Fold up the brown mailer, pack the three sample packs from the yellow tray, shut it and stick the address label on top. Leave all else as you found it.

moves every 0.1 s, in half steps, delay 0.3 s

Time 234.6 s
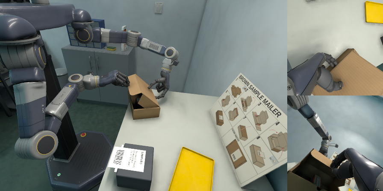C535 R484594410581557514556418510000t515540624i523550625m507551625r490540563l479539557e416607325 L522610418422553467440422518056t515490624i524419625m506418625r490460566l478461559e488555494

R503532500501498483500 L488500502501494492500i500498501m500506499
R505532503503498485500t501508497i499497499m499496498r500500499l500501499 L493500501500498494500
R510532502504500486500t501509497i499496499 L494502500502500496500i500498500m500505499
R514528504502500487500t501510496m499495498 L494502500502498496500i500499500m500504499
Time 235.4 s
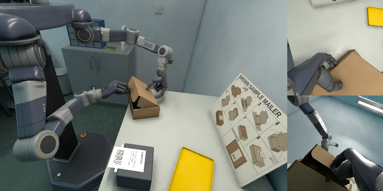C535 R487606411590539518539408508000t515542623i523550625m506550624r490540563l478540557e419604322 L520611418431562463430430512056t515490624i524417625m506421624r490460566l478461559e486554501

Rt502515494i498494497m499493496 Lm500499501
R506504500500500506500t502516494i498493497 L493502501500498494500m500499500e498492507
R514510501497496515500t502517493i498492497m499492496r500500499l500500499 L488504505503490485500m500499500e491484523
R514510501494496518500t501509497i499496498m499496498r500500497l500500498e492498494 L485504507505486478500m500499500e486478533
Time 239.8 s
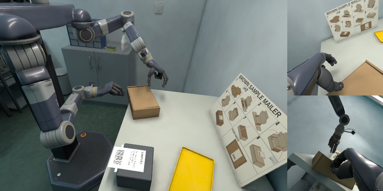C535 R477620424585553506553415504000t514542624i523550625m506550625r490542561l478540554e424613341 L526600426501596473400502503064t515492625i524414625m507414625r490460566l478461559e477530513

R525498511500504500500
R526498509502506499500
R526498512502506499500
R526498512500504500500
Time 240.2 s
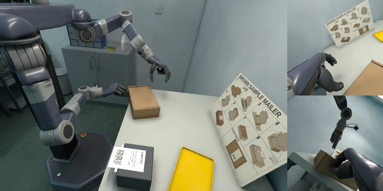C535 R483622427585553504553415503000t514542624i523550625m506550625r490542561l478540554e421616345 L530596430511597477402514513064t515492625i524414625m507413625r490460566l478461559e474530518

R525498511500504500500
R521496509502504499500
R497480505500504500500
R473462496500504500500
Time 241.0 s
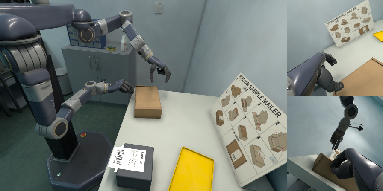C535 R489617430584554497553416498000t514542624i523550625m506550625r490542561l478540554e409620356 L530596430511597477402514513064t515492625i524414625m507413625r490460566l478461559e474530517

R498440418501506517500
R498444423502504514500
R498466452499502508500
R499488483
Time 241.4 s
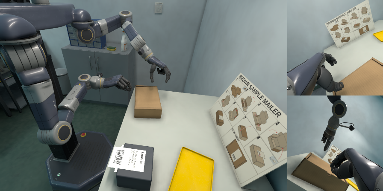C535 R487605416579561495561421496000t514542624i523550625m506550625r490542561l478540554e418616345 L530596430511597477402514513064t515492625i524414625m507413625r490460566l478461559e474530517

R499498498500502500500
hold
hold
Le501524507
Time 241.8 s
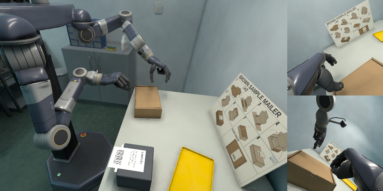C535 R487598406574567494567426495000t514542624i523550625m506550625r490542561l478540554e420613338 L530596430511597477402514513064t515492625i524414625m507413625r490460566l478461559e474530518

Le502546509
Le501546510
hold
R497498500
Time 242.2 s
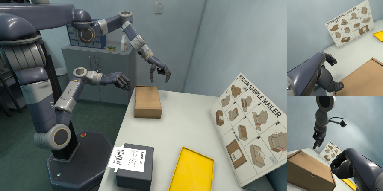C535 R487598406574567493567426494000t514542624i523550625m506550625r490542561l478540554e420613339 L530596430511597477402514513064t515492625i524414625m507413625r490460566l478461559e474532518

hold
hold
hold
B499499499
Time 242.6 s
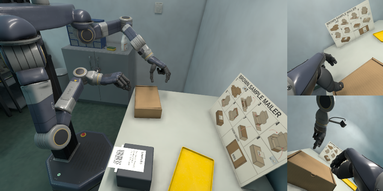C535 R487597406574567493567426494000t514542624i523550625m506550625r490542561l478540554e420614339 L530596430511597477402514513064t515492625i524414625m507413625r490460566l478461559e474538519

B491494492
B478487482
B465480472
B459476468
B460476469
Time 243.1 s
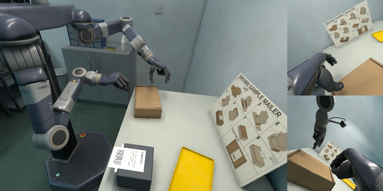C535 R485598404574567492567426493000t514542624i523550625m506550625r490542561l478540554e418614338 L528597427510597477402513515064t515492625i524414625m507413625r490460566l478461559e473538518

B469481475
Rm500498499 B482489485
hold
hold
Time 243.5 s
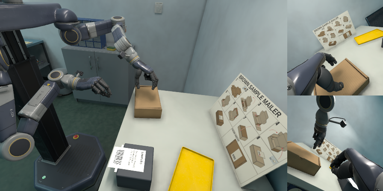C535 R462597387573566486565425487000t514542624i523550625m506550625r490542561l478540554e392614329 L507595406509597477404515524064t515492625i524414625m507413625r490460566l478461559e464538503

hold
hold
hold
hold
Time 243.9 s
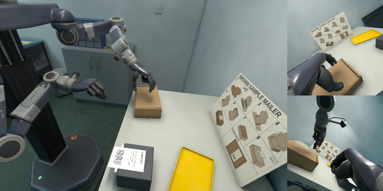C535 R461598385573567484566426486000t514542624i523550625m506550625r490542561l478540554e385614327 L506597403508597476404514525064t515492625i524414625m507413625r490460566l478461559e461538499

hold
hold
hold
hold
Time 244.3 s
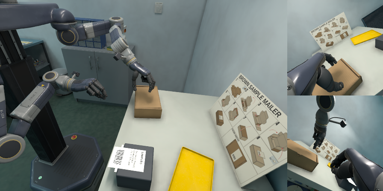C535 R460597385573567484565426486000t514542624i523550625m506550625r490542561l478540554e385614327 L505596403508597476404514525064t515492625i524414625m507413625r490460566l478461559e461538499

R494504455500498497500t500501500i500501500m500501500l501500501 L518498511500502500500
R490510411500496494500t500493501i501508501m501508501r500500502l501499502 L539498525
R491514390498498494500t499485501i501516501m501517501r500499504l500498503 L547498528500504500500
R489516391499498496500t500483500i500517500m500518500r500499504l500498503 L546498526e490496513
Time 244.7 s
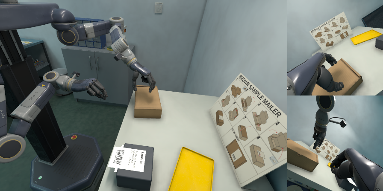C535 R460598384573567485565425486000t514542624i523550625m506550625r490542561l478540554e385614327 L506596403508597476404514526064t515492625i524414625m507413625r490460566l478461559e461538499

R488514393499498496500t500488500r500499503l500500502 L546498529499504498500e492492509
R488514393499498496500l500500502 L547496531499504498500e494496508
R489512394499498496500m500501500e421384444 L547498531500504500500
R490514396500496494500t501500500l500500501e402406471 L546500529500504500500
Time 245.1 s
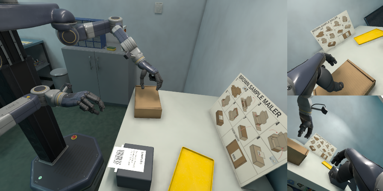C535 R458601361577563486562422488025t514527624i524567625m506568625r490541565l479538558e382592298 L516596409507597476405514528064t515492625i524414625m507413625r490460566l478461559e459538502

R493514399499496493500e407424487 L546498529502504499500
R497516403499498493500 L546498529502504499500
R513518423498498491500e472474501 L547498528499504498500
R533520446498498488500e485524510 L543500526
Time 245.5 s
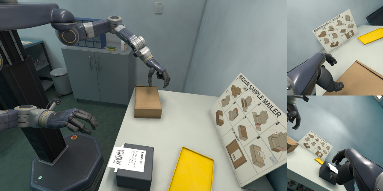C535 R457604337580559488559420490031t514523624i524569625m506570625r490540566l478539559e364568285 L527596416506597476406514531064t515492625i524414625m507413625r490460566l478461559e458537504

R552524469499500483500 L526500518500502500500
R560524484499502483500
R537516495498500488500 L500498500
R510504499499500496500
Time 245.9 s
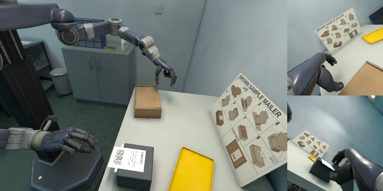C535 R462608322584553488552415493031t515524624i524569625m506570625r490540566l478539560e354562285 L537596422506597476407514533064t515492625i524414625m507413625r490460566l478461559e458540503

hold
hold
hold
hold
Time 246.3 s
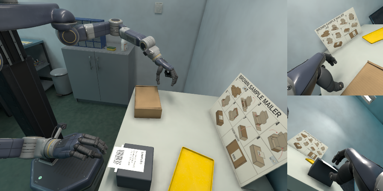C535 R469610321588547488546412493031t515524624i524569625m506570625r490540566l478539560e360570286 L538596422506597476407514534064t515492625i524414625m507413625r490460566l478461559e459541503

R514502498
R530506495
R533506496
R531504497
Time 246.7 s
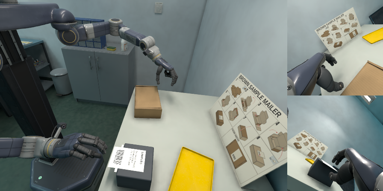C535 R469610321587547488546412493031t515524624i524569625m506570625r490540566l478539560e360570286 L537596422506597476407514534064t515492625i524414625m507413625r490460566l478461559e459541503

R530502495
R527500495
R514500498
R503498500
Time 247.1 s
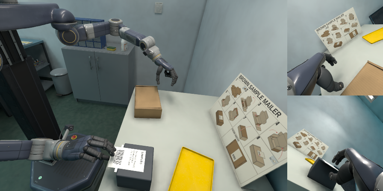C535 R477612320588547488546412493031t515524624i524569625m506570625r490540566l478539560e365573287 L537596422506597476407514534064t515492625i524414625m507413625r490460566l478461559e459541503

R498498501
hold
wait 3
R497500503
hold
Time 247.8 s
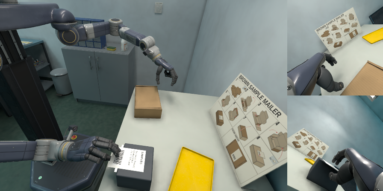C535 R480612319587547488546412493031t515524624i524569625m506570625r490540566l478539560e368574287 L537596422506597476407514534064t515492625i524414625m507413625r490460566l478461559e459541503

hold
R497498500
hold
Rt500505500i500496500m500495500
hold
Rt500505500i500495500m500495500
Rt500504500i500495500m500495500
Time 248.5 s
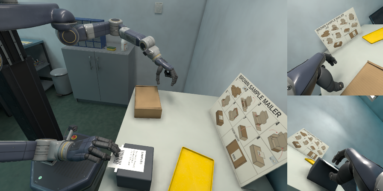C535 R480612319587547488546412493031t515524624i524569625m506570625r490540566l478539560e368574287 L537596422506597476407514534064t515492625i524414625m507413625r490460566l478461559e459541503

Rt500504500i500495500m500495500
Rt500504500i500495500m500495500
Rt500504500i500495500m500495500
Rt500504500i500495500m500495500
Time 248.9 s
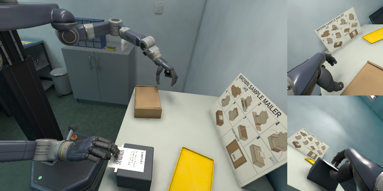C535 R480612319587547488546412493017t515530624i524563625m506563625r490540566l478539560e368574287 L537596422506597476407514534064t515492625i524414625m507413625r490460566l478461559e459541503

Rt500504500i500495500m500495500
Rt500504500i500495500m500495500
Rt500505500i500494500m501500500
Rt500505500i500500499
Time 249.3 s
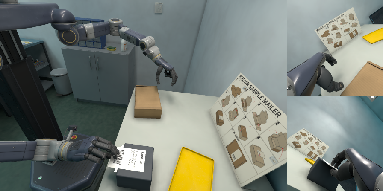C535 R480612319587547488546412493006t515535624i524557626m506556625r490540566l478539560e368574287 L537596422506597476407514534064t515492625i524414625m507413625r490460566l478461559e459541503

Rt500506500m500501499
Rt500507498i498494498m499495499
Rt501511495i498489497m499491497r500500497l501501498
Rt502516493i497486496m499489495
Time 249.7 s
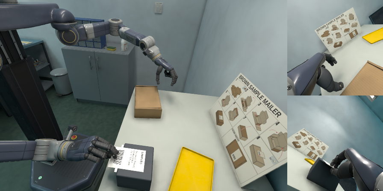C535 R479612319588547488546412493002t515538625i524555626m507556626r490540566l478539560e368574287 L537596422506597476407514534064t515492625i524414625m507413625r490460566l478461559e459541503

Rt502517493i497489496r500500497l501500497
R496496501r500500497l500500497
R488484502
R481472503t502515494r499500497l500500498
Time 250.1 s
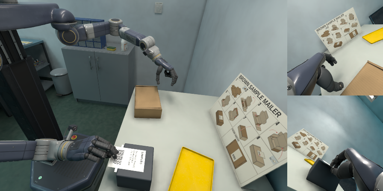C535 R480611319588546488546411493000t515540624i524553626m506554625r491540563l479539558e368574287 L537596422506597476407514534064t515492625i524414625m507413625r490460566l478461559e459541503

R471462506499500498500m500493497r499500497l501501498
R467454504499500496500l501501498
R467448504499500493500
R464446504499500493500m499493496r500501498l500501498
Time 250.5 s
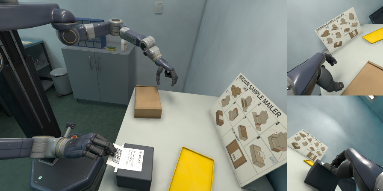C535 R478607320588547488546412493000t515542624i523552626m506552625r490540560l479539555e366572286 L538596422506597476407514534064t515492625i524414625m507413625r490460566l478461559e459541503

R463446505499500493500
R471458506499500493500
R485480504r500502499l500501499
hold
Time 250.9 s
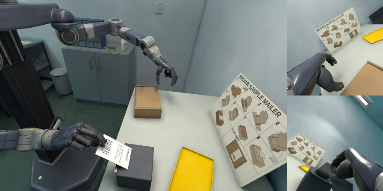C535 R470596321590543487542410494000t515542624i523552626m507553625r490541557l479541552e358566285 L537596422506597476407514534064t515492625i524414625m507413625r490460566l478461559e459541503

R500498500
Re507494496
hold
hold
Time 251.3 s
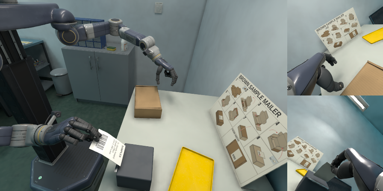C535 R467592321591540487540409494000t515542624i523552626m507553625r490543556l478542551e354564286 L537596422506597476407514534064t515492625i524414625m507413625r490460566l478461559e459541503

R521498534500498497500
R545494569499496496500
R554494583498494494500t501513495
R554494583499494493500 L501500502
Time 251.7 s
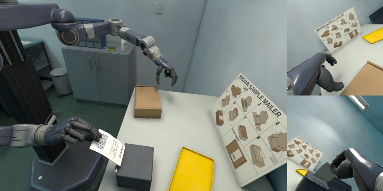C535 R468592322591540487540408494000t515542624i523552626m507553625r490543556l478542551e355563285 L537596422506597476407514534064t515492625i524414625m507413625r490460566l478461559e459541503

R551492582499494493500e586554524
R550492581500494494500e586546530
R551492582499494493500e584546537 L498498501
R553494581499494493500e580542542 L498498501500498500500
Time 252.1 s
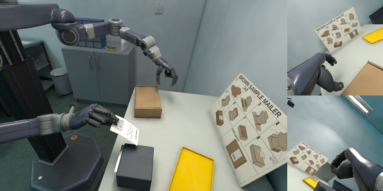C535 R480591340593536491536407496000t515542624i523552626m507552625r490543556l478542551e370577288 L538596422506597476407514534064t515492625i524414625m507413625r490460566l478461559e459541503

R553494581499492493500e579536546
R552494579499492493500e577528550
R547494581500494494500e575524554 L500498500
R543494582500496494500e572518557 L500498500
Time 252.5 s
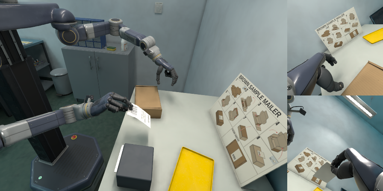C535 R492589358595532495532405498000t515542624i523552626m507552625r490543556l478542551e389586296 L538596422506597476407514533064t515492625i524414625m507413625r490460566l478461559e459541503

R536498580500496494500e565514558 L499502498
R528502579499496496500 L497502497
R516504578499496496500 L496502495
R505506577 L498502494
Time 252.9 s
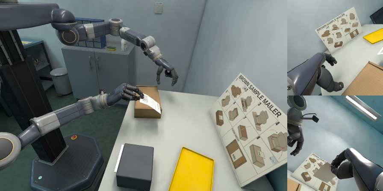C535 R503588376596528499528404499000t515542624i523552626m507552625r490543556l478542551e405592308 L538596422506597476407514533064t515492625i524414625m507413625r490460566l478461559e459541503

R498510578 L498504494
R494512579e535508562 L498506494
R492512577e534504565 L498506491
R493512572e529506562 L497504490
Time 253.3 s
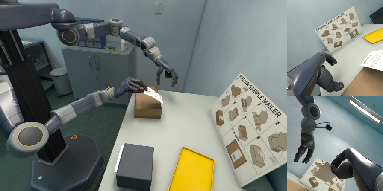C535 R507590394597526501526403500000t515542624i523552626m507552625r490543556l478542551e415595321 L538597422506597476407514533064t515492625i524414625m507413625r490460566l478461559e459541502

R491524545t500513495i499492497m499493496e512508542 L494506481
R489534515 L490506472
R489536499 L487506469
R489534496 L485508470
